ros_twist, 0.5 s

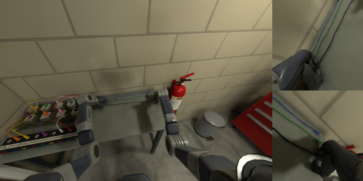R 672 -240 -4, 3 -14 -99, 100 -4 4, 10, tips 17 29 106, 18 65 107, 6 43 74, -10 41 66, -22 40 60. L 649 242 -4, 9 11 -99, -90 43 -3, 10, tips 18 -29 106, 18 -65 107, 6 -44 74, -10 -40 66, -21 -39 60. Base. Camera 118 -7 624, 75 -6 -66, -8 -100 0

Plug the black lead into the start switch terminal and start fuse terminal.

right_twist: {linear: {x: 0.000, y: -0.001, z: -0.001}, angular: {x: 0.00, y: 0.00, z: 0.00}}
right_gripper: {position: 0.002}
right_thumb: {thumb_x: 0.000, thumb_y: 0.009, thumb_z: -0.001}
right_index: {index_x: 0.001, index_y: -0.015, index_z: 0.000}
right_middle: {middle_x: 0.000, middle_y: 0.000, middle_z: 0.000}
right_ring: {ring_x: 0.000, ring_y: 0.000, ring_z: 0.000}
right_little: {little_x: 0.000, little_y: 0.000, little_z: 0.000}
left_twist: {linear: {x: -0.003, y: -0.003, z: -0.001}, angular: {x: 0.01, y: 0.00, z: 0.52}}
left_gripper: {position: 0.001}
left_thumb: {thumb_x: -0.001, thumb_y: -0.011, thumb_z: 0.001}
left_index: {index_x: 0.003, index_y: 0.017, index_z: 0.001}
left_middle: {middle_x: 0.000, middle_y: 0.000, middle_z: 0.000}
left_ring: {ring_x: 0.000, ring_y: 0.000, ring_z: 0.000}
left_little: {little_x: 0.000, little_y: 0.000, little_z: 0.000}
cmd_vel: {linear: {x: 0.000, y: 0.000}, angular: {z: 0.000}}
